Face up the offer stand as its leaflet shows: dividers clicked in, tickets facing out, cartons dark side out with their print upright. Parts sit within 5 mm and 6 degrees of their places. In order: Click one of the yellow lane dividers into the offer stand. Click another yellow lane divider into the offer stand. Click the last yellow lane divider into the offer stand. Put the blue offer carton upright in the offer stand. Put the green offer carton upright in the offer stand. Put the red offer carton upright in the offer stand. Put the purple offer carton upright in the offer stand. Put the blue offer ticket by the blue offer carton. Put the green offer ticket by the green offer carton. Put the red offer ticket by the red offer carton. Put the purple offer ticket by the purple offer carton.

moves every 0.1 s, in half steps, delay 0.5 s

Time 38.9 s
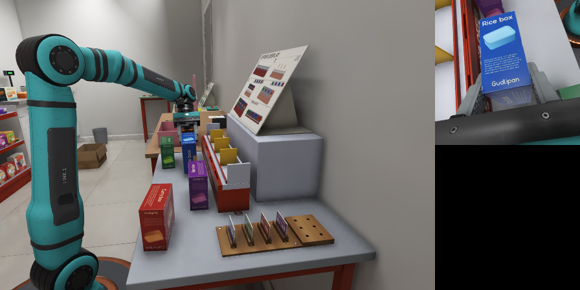C517 R470573490512566426401502485053

hold
hold
hold
R499496496504500499500
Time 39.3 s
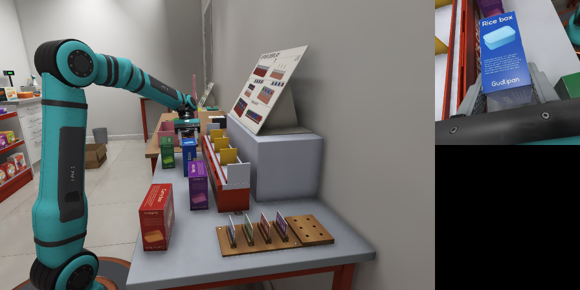C517 R470577491512561422401501485053

R499498490522500501500
R501498482544500506504
R500496476561500509500
R502496476567500510504
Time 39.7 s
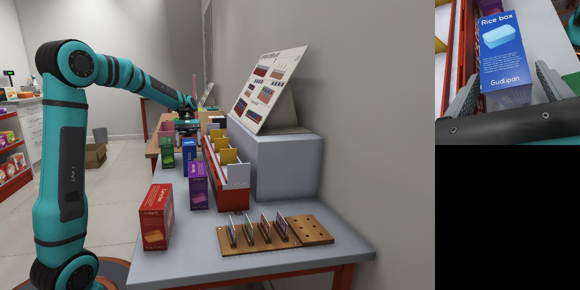C517 R470577491512561422401500485076

R501498478569500510500
R501500480569500510500
R501500480570500508500
R501500480570500508500
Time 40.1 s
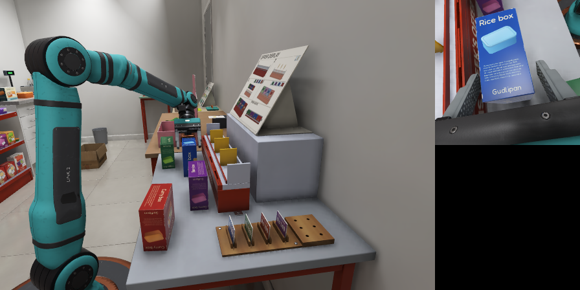C517 R470577488509577437401500486080

R501502480570500508500
R501502480569500510503
R501502480569500510500
R503502480569500510500
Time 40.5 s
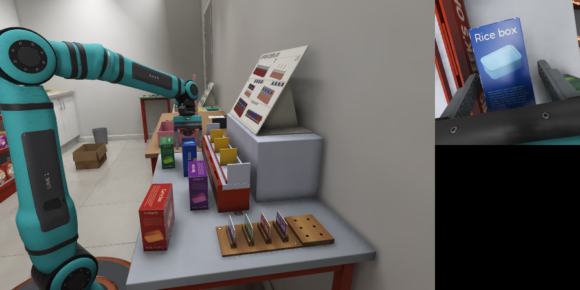C517 R471578485504595470401499486081

R501504478568500508500
R501504478562500507500
R500502484550500505500
R501500490534500503500
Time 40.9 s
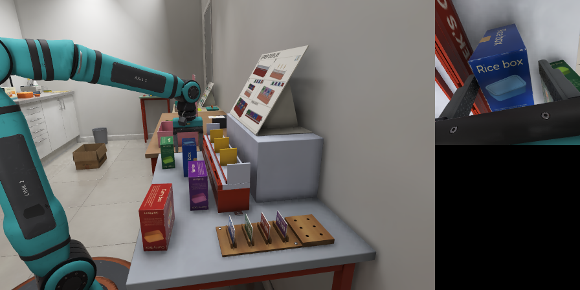C517 R471578481497598518401499485084

R501500494518500503500
hold
hold
hold
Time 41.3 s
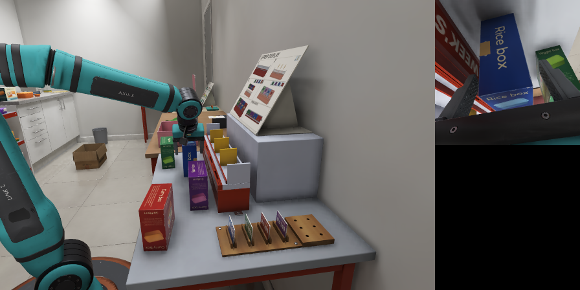C517 R471579478492584554401500485084

hold
hold
R496498499
hold
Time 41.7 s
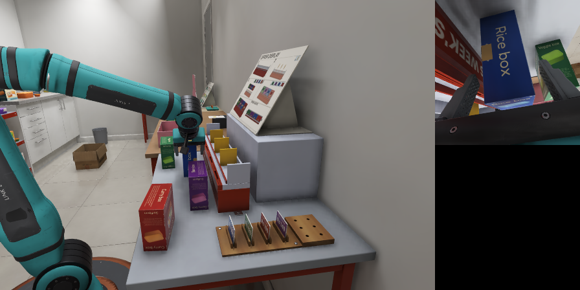C517 R472579477491579561401500485084

hold
hold
R498498500500500500461
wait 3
R498492500500502500500
R501464496501506504500
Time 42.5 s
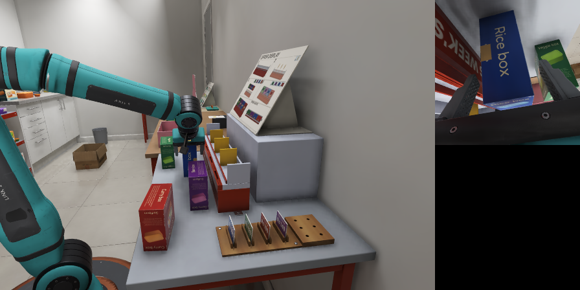C517 R472579477491579561401500485084

R507430493500516512500
R519406480500538530490
R531400471499562550500
R539402466499576562500
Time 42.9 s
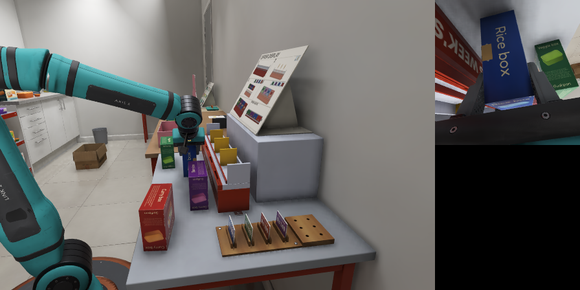C517 R471579477491579561401500485053

R542404467499580566500
R539412470500578567500
R535420473499578568500
R533432476499576571500
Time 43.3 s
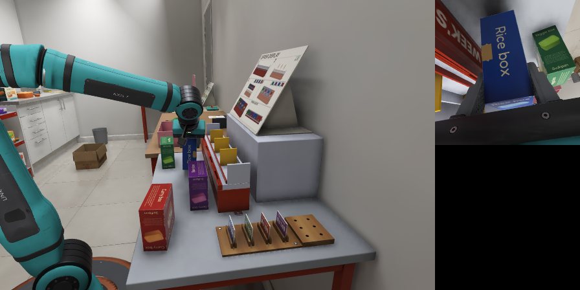C517 R474567475491578562401488501053

R530440480497576572500
R528452482497576574500
R526460483498574573500
R523468487498574575500
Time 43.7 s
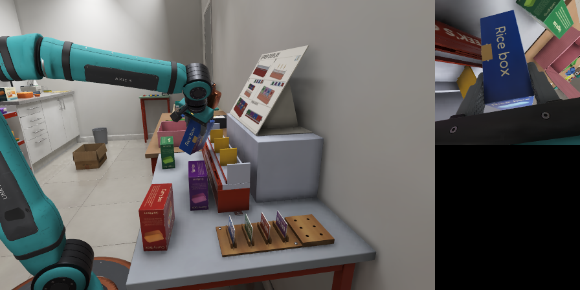C517 R481552470490575565422454542053

R523474488498572576500
R522482488496570576500
R525486488497570577500
R526488488497570579500
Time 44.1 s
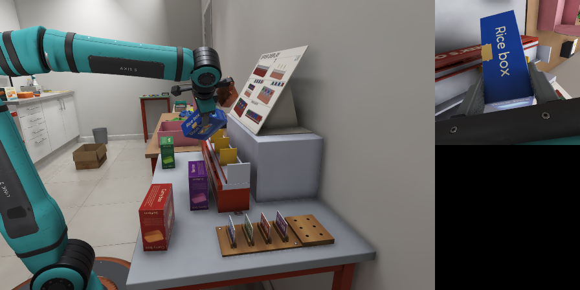C517 R487541465489571570486430570053

R526490489497568581500
R528492486496566579500
R536494481496562575500
R546502471498546555500
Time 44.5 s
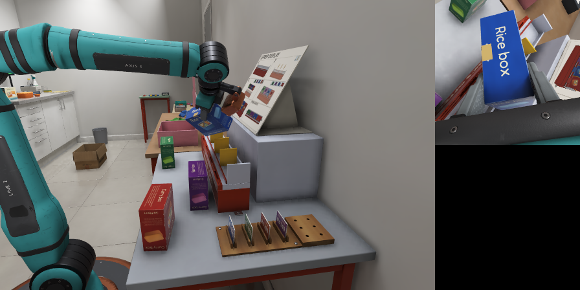C517 R492536463489567573550440562053

R554512463499526533500
R542524472501510515500
R523528484
hold
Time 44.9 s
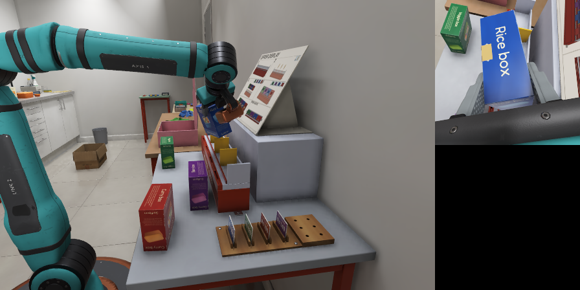C517 R497535461489563577593479531053

R498506498
hold
R498498500
hold
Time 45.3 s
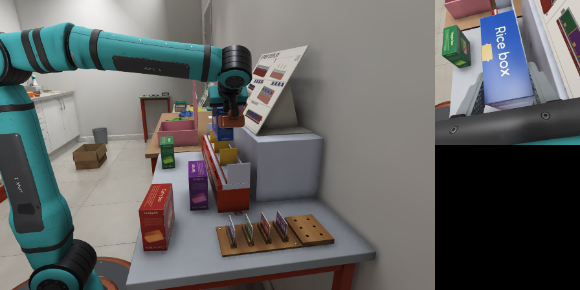C517 R506538455488561578599500515053

hold
hold
R498508498
R498518498
R498532498
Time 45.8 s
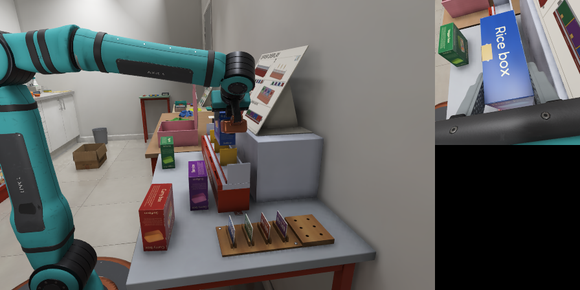C517 R506540455488561578599500515053

R498542500
R498550500
R500552500
R500548498
R500540498
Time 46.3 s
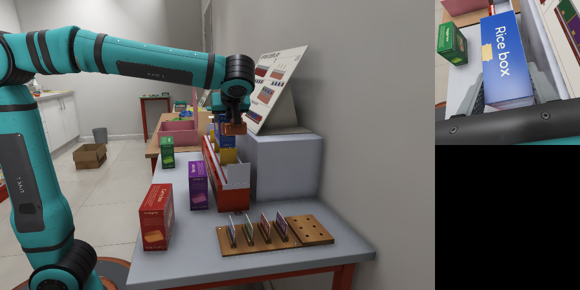C517 R507542455488561578599500515053

R498528498
R498518500
hold
hold
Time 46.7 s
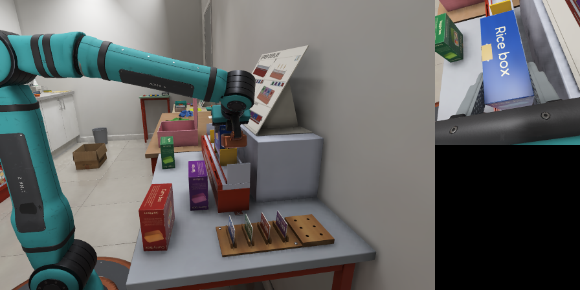C517 R507552455488561578599500515053

hold
R498498500500500500523
hold
hold
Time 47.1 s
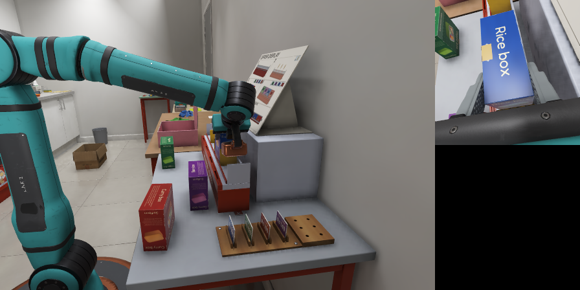C517 R507558455488561578599500515053

hold
R499494494
R502478474
R503460452
R501448441
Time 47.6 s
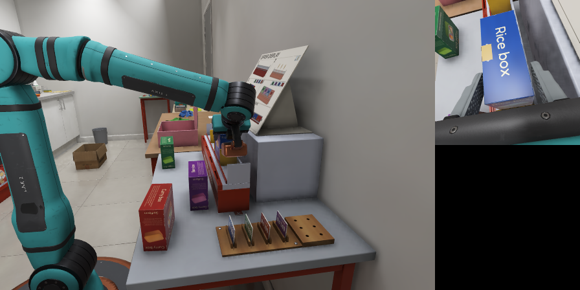C517 R507558455488561578599500515074

R491448450
R468460481502500500500
R445474516504498501503
R420488551
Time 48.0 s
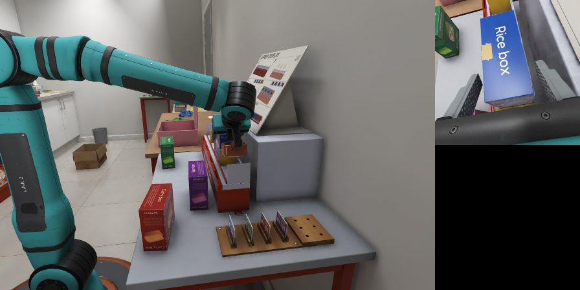C517 R507557453488561578599500515076

R404494572504496501500
R396498581506498501500
R394502582506498501500
R393510582506498501500
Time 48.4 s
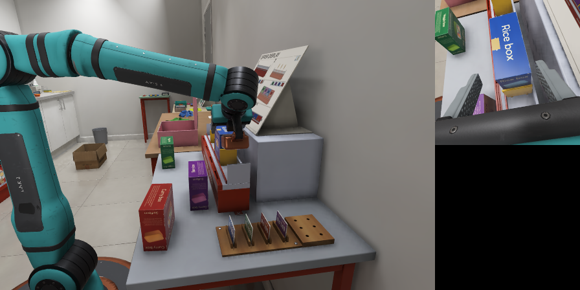C517 R506548445489561578599500515076

R393520582506496501503
R397534580506496501500
R401548576506498501503
R407562572506498501500
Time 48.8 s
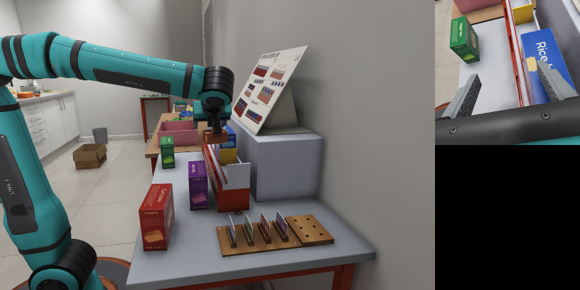C517 R488547458487558580599500516079

R412570567506498501500
R421576560
R431576552504498501500
R448564539
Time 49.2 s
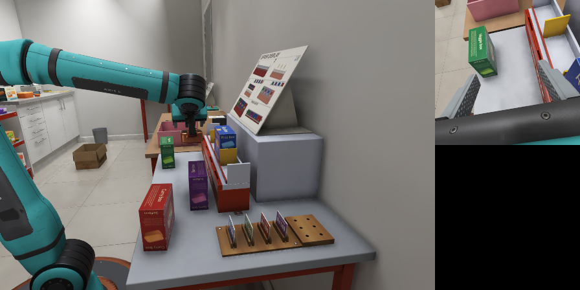C517 R469551473485555582598500518083

R464548527
R481526514
hold
hold
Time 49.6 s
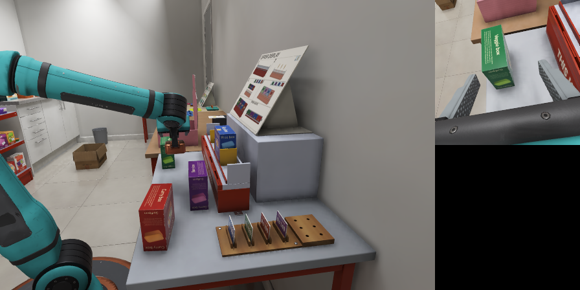C517 R453564485484553583598500519083

R498500500
hold
hold
R498498500
